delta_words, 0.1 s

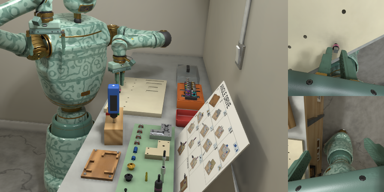R -366 319 1122, 0 100 0, -97 0 -23, 110. L -104 558 1414, 0 100 0, -78 0 -62, 17. Base. Camera 631, 2 40 92, 100 -4 0

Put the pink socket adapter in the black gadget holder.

R right 0 L right 1 down 10 near 1 tipaway 0 B500500500
